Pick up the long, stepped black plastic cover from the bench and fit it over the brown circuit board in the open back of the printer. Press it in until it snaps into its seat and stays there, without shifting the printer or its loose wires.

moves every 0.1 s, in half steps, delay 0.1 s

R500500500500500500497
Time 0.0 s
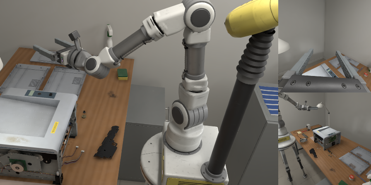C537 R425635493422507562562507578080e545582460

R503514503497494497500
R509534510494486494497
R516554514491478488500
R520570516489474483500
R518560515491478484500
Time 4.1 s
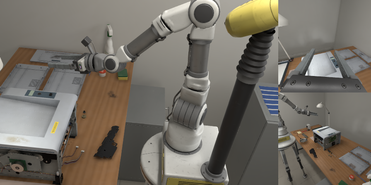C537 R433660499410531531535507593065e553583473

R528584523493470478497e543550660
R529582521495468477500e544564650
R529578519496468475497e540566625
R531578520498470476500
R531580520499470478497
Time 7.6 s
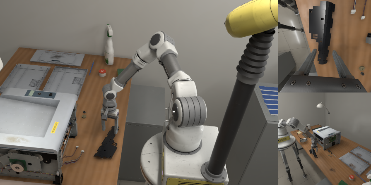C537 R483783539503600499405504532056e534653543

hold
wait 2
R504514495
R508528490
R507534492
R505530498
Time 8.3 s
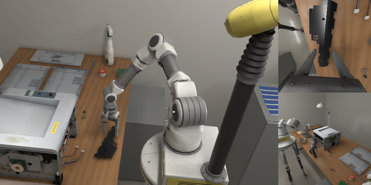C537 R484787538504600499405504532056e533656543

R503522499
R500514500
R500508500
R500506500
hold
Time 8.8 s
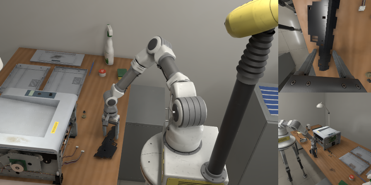C537 R484791538504600499405504532056e532659543

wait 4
R500500500500500500460
R500500500500500500460
R500500500500500500460
R500500500500500500460
R500500500500500500490
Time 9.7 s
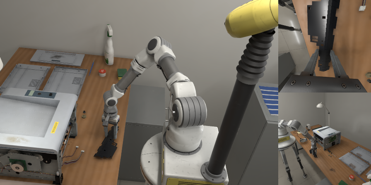C537 R484791538503600499405504532039e532659543

R500500500500500500490
R500500500500500500490
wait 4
R500478500
R498452499
R492432497501500504500
R484430490501498509500
R468442476505492517500e521458495
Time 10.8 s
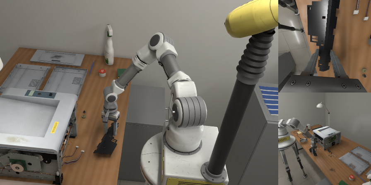C537 R483781537501600500405501532039e535649542

R454458462508488524500e516476497
R448474456508486531500
R444482454507486534500
R447486453507486534500
R447486453507486534500
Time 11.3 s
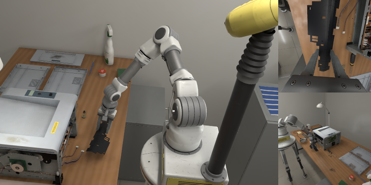C537 R471772527477597505405476521039e539647542

R447484453505484534500
R448484456505486534500
R452486462504488531500e539566516
R459488466503490527500
R471492475501492520500
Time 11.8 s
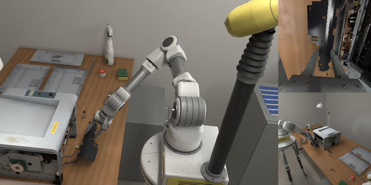C537 R458768516450586505414450508039e549662547

R482496485500494513500
R490496492500496506500
R493498495501498503500e497498501
Re496496501
hold
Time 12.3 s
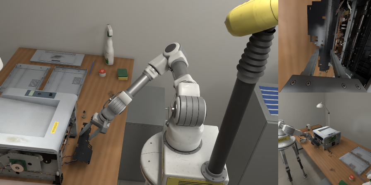C537 R454767512443582503418443505039e550667547

hold
hold
hold
Re494488500
hold
Re498494499
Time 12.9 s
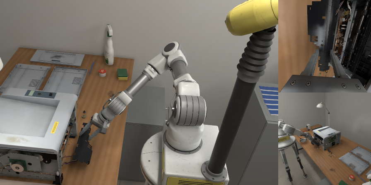C537 R454768512443582503418443504039e549666547

hold
R500498500e503498499
Re503496499
Re503496499
Re503496497
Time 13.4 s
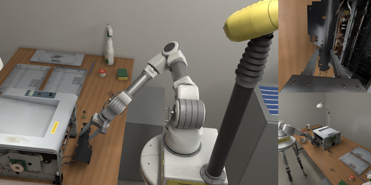C537 R454767512443582503418443505039e549665547

Re502496494
Re504494495
R500496500e503492492
Re503494491
Re504494489
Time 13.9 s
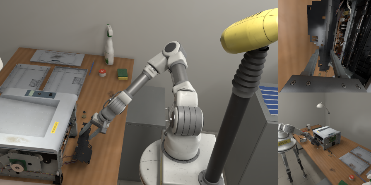C537 R454768513443582503418443505039e550665545

Re505492487
Re504492484
Re504492482
Re503490480
Re504490478
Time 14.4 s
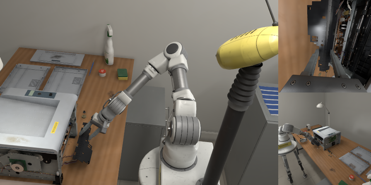C537 R454767512443582503418443505039e551663540

Re504490476
Re503490474
Re504488472
Re503488469
Re501488467
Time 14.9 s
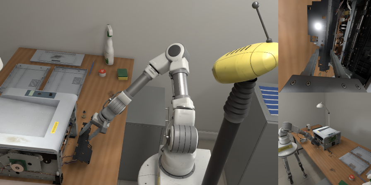C537 R454767512443582503418443504039e552660533

Re502488465
R500502500e501488462
Re500488464
Re499490468
Re498492476
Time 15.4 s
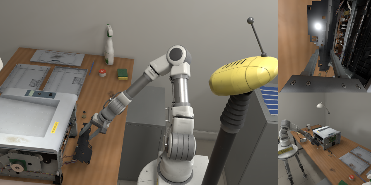C537 R454768512443582504418443505039e552658526

Re499494480
Re498496487
R500502500e499498491
Re499500496
hold
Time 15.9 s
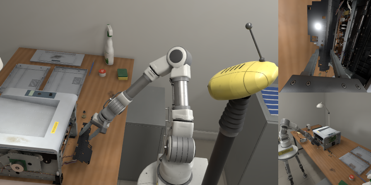C537 R454768512443582503418443505039e551656521

hold
hold
R500498500e499496496
Re497492480
Re494488464
R501502498e490486452
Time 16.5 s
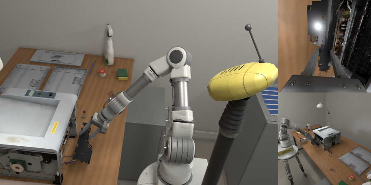C537 R454767512443582503418443505039e551655517

Re486484450
Re488490464
Re493494483
Re499500497
Re499502502
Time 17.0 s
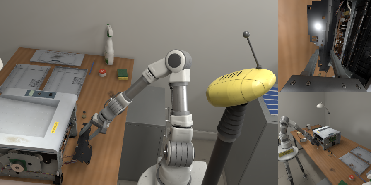C537 R454767512443582503418443504039e549653509

Re499502502
Re500500500
Re500500500
Re500500500
hold
R500500500
R501500498500498500500e498500499
R501500498498492499500e497498497
R498500499497486501500e512514519
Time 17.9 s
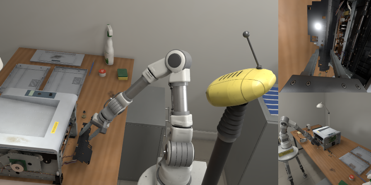C537 R454768512443582503418443504039e548652509

R494496500499484502500e539540552
R496496499499484502500
R496494499500486506500
R494494498498490516500
R496494494498494523500e460450441
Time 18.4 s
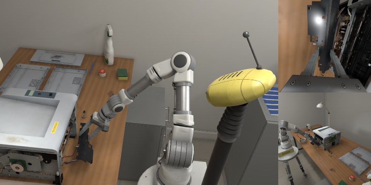C537 R453767512440580495420440493039e557661519

R495490490495500526500
R489480494496508528500
R482480502499514532500
R472480501501514532500e467502497
R477486500502510524500e483510513
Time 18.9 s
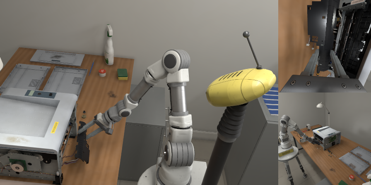C537 R450763511422562496438422498039e543651506

R490494503500506511500e494508511
Re499504504
hold
hold
R491498497499502508500
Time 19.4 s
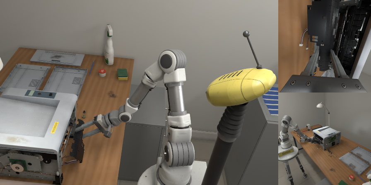C537 R448762511417556500444417500039e542652507

R478492496499506521500e491526531
R469490497499508532500e491544554
R468490499500508534500e494560570
R468496499500504534500e497576580
R470500502500502534500e503592586
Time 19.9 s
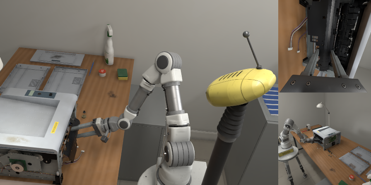C537 R441760510406534504466406502039e540664521

R476504502503500529500e506590577
R487510502502500518500e506570553
R494514500e506546532
R496514501499500502500e507532522
R498508499e510522514
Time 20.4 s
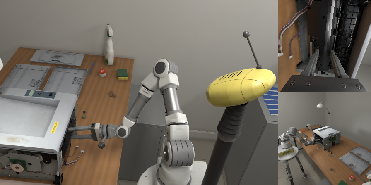C537 R437762510402520505480402502039e541680534

R498504499e511518510
R498502499e510514508
Re510514508
Re512516508
R500500500e514516509
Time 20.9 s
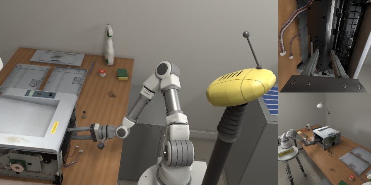C537 R437763511402520505480402502039e545684536

R498500499e510512508
hold
hold
hold
R496500499
R492500499500502500500
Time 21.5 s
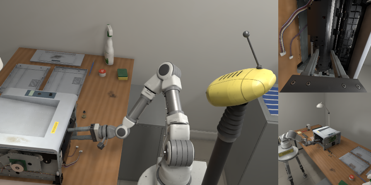C537 R436763511402520505480402502039e546686537

R492500499
R491500501
R491500501
R487500500
R485500501
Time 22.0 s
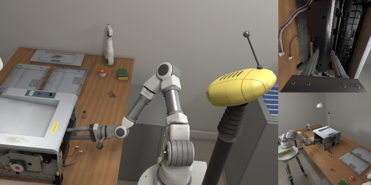C537 R436763510402521505479402502039e545686537

hold
R485498501
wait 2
R492500499
R498500499
R500500500
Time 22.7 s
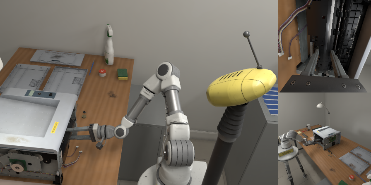C537 R435763511402520506480402502039e545686537

R503500499
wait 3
R503502499500498500510
R503502499500498500504
R515500499
R533496497501500498500e541502504
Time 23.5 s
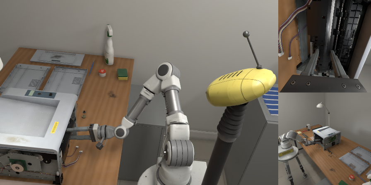C537 R435763511402520506480402502039e545686538

R556490497500500494540e563486497
R558486498500500487540e559456479
R547488498499498478533e536424458
R535494498497498471500e515408440
R524496498497500467500e502404429
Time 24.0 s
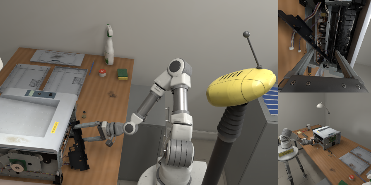C537 R448760510406534505466406503080e557673530

R522496497498500465500
R522494497498500463500
R522494499498500465500
R522494499498500465500
R523494500498500465500
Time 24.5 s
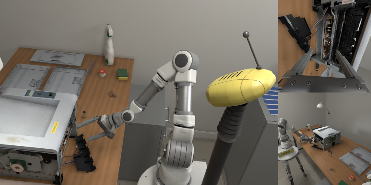C537 R454759509421562504438421504080e557653510

R522494497498500465500
R524494498499500468500
R518496498498500476500
R508498501498500487500
hold
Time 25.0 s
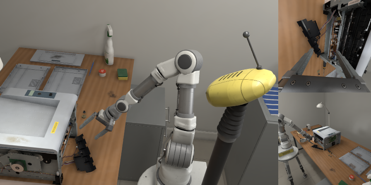C537 R459758509438579503421438506080e556646498

hold
hold
R504518501502490507487
R509536503501482515473
R515550505498476518500
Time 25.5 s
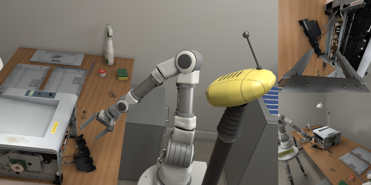C537 R460762510435576500424435500066e558650506

R516552504500472519474
R518554504499472521500
R518554504499472521486
R518556504499472521500
R516554504501472520486
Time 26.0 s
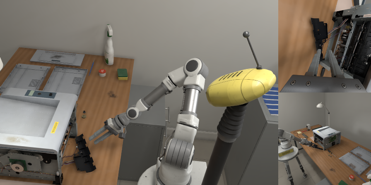C537 R464776511425563481439422484026e577681533

R512554502500474519500
R504550499498478516500
R493540495499486510500
R484528492501494504500
R480518491
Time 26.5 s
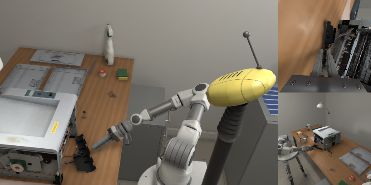C537 R464787510422553468453415475013e589714540

R482514491
R485510495
R487508495
R491506497
R494504498
